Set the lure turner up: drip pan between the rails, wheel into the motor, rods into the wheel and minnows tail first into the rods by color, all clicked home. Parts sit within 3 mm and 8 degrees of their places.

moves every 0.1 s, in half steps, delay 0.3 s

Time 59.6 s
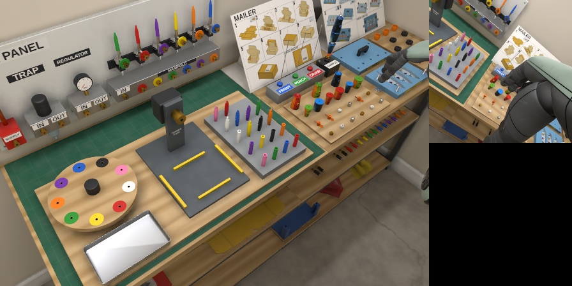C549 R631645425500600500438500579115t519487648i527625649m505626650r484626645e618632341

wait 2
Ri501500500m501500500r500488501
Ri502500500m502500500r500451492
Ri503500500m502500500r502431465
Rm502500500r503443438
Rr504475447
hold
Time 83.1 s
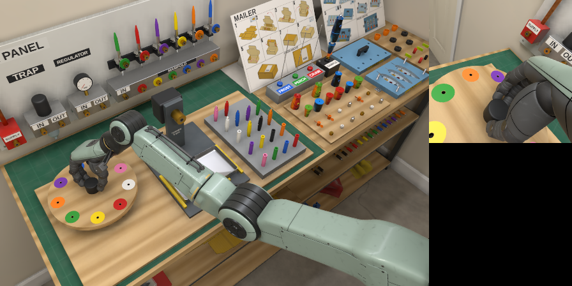C549 R423711397492598484409500542033t520529648i531581650m508580650r487549579e526668348

R501486498t503533489r500500497
R504468498502500501500t503536487i497480493m500484493r500501497
R508450499505500504500t504540485i496478493m499482492r500501497
R517436498509500508500t505543483i496477492m499480491r500501497
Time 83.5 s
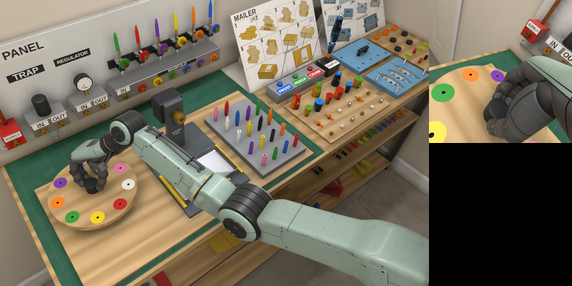C549 R423711397492598484409500542030t520530648i531580650m507579649r487549574e526668348

R525434495512500510500r500501497
R531440494514500512500
R538450495517500514500
R542456493520500514500r500501499
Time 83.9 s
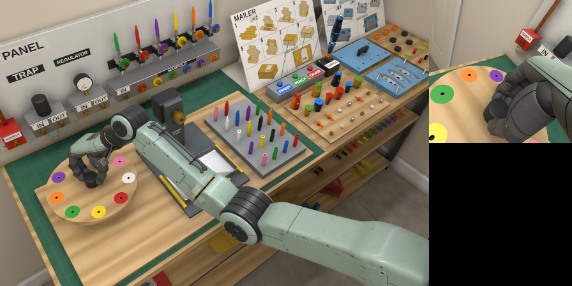C549 R424702397489599488409495542029t519531648i531580650m507579650r487550570e527672348

R546462492521500515500
R550466493525500521500
R558470493527500520500
R565474491530500523500
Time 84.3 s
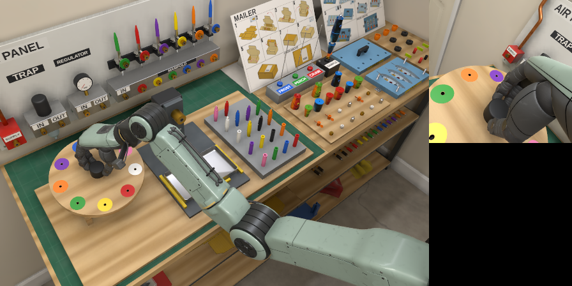C549 R432691396479598501411480541029t519531648i531580650m507579650r487551568e534684344

R570478491534500525500
R575484492535500527500
R575488495535500527500
R577494499535500527500
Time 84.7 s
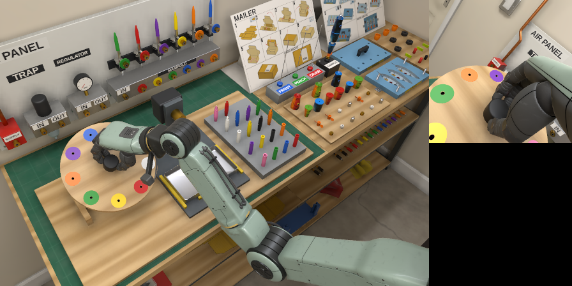C549 R443685396464591521416458534029t519531648i531580650m507579650r487551567e545699337

R578498503535500529500
R577504507534502528500
R576508512534502525500
R567510517529500522500
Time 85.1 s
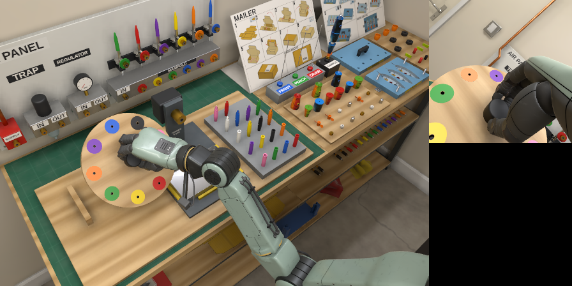C549 R459681395447573543427435520029t519531648i531580650m507579650r487551567e564714327

R556510518523500519500
R547508518520502517500
R541508519518502513500
R537506518515500510500
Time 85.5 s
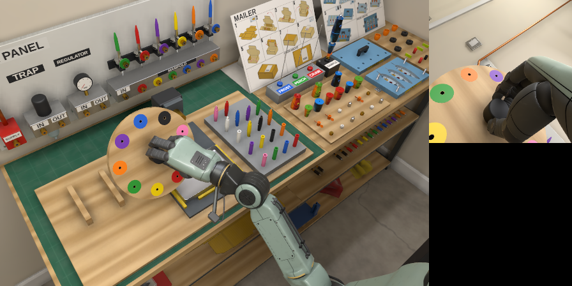C549 R475682398435549558442419502029t519531648i531580650m507578649r487551567e582723316

R534508518512500510500
R532506521512500510500
R532506524512500510500
R532506527514500512500
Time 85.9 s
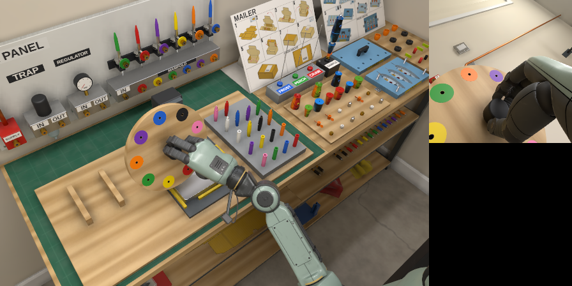C549 R484683403431534564450414492029t519531648i531580650m507578649r487551567e589725311

R531508534515502510500
R529508540515502510500
R524508543512500510500
R517506545511500509500
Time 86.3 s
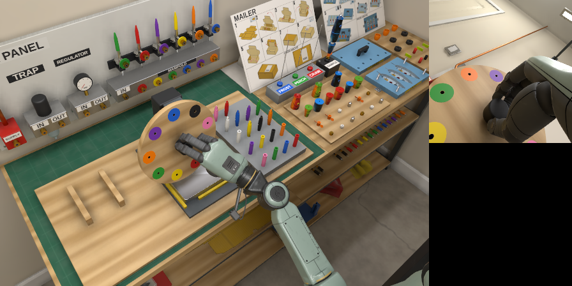C549 R491685408429522567457411483029t519531648i531580650m507578649r487551567e591726311

R510502537509500508500
R502498523
R499496510
R499498502
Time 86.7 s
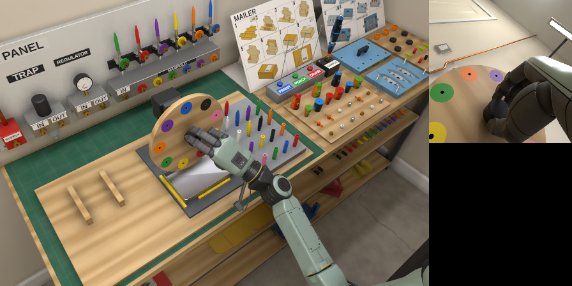C549 R496686418428510569464410475029t519531648i531580650m507578649r487551567e590724316

hold
hold
hold
hold
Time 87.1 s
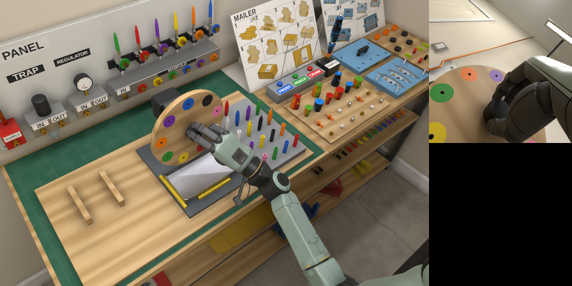C549 R497687422428508569465410474029t519531648i531580650m507578649r487551567e589724319

R501496498502500501500
hold
R501496498
Rt506543482i497476491m500481492
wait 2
R500496500503502503500
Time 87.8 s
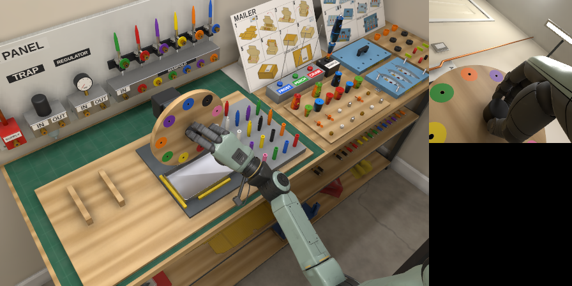C549 R497686422428507569465410473029t519531648i531580650m507578649r487551567e589724318

R496496505505506504500
R494496508506506502500
R494496508
R495498506
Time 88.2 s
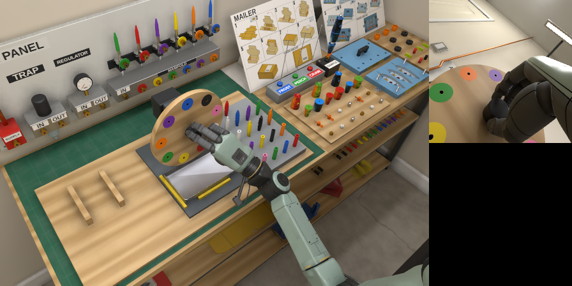C549 R497686422428507569466410473029t519531648i532580650m508578650r487551567e589724318

R495498506
R492498509
R500500500
R500500500
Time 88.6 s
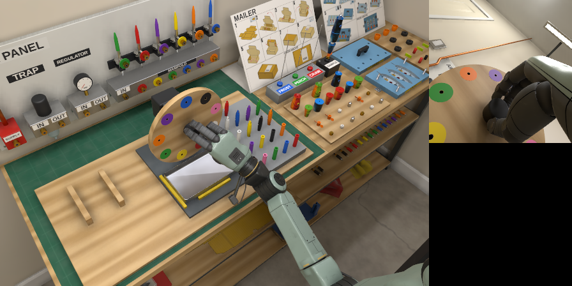C549 R495686423430504571466410472029t519531648i532580650m508578650r487551567e588723320

hold
hold
hold
hold
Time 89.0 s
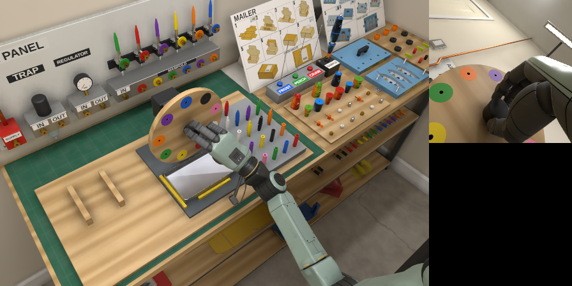C549 R495686423430504571466410472029t519531648i532579650m508578650r487551567e588723320

hold
R501498498
R504498495
R504498495503502503500
R503498497502504504500
R499498502502504504500
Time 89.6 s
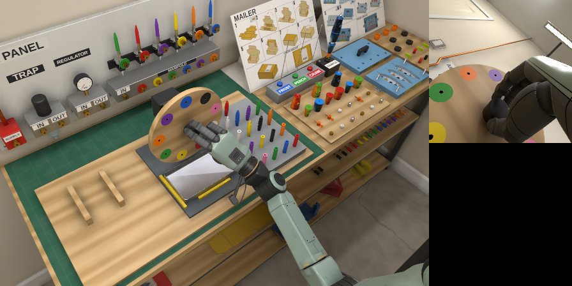C549 R495686423430504571466410472029t519531648i532579650m508578650r487551567e588723320

R495498506
R494498508
R494498508
R494496508
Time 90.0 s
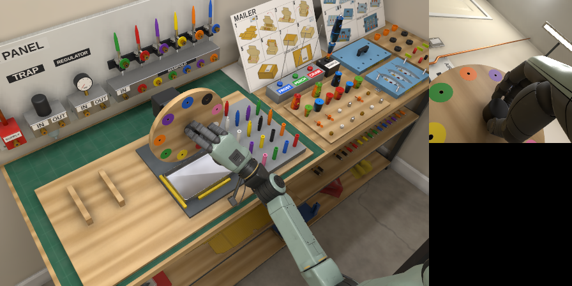C549 R496686423431503573467410472029t519531648i532579650m508578650r487551567e588724319

R494496508
R494496508t507543482i495476491
R494496508
R496496505
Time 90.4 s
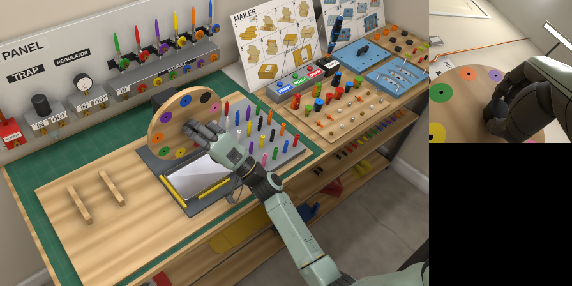C549 R494686425432502573467410472029t519531648i532579650m508578650r487551567e587723321

hold
hold
R499498502503498497500
R497498503504498495500
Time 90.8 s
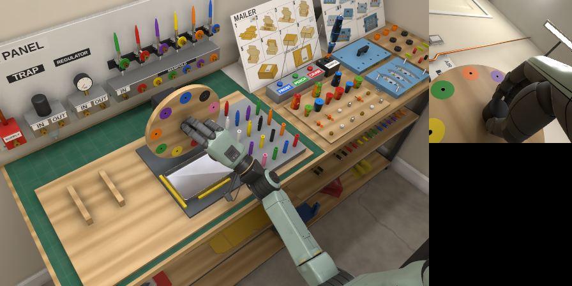C549 R493686427432502573467410472029t521530648i531580650m507577649r487551567e586722322

R497498503504500498500t504543482m500483492
R495498503
R492496506
R491496511
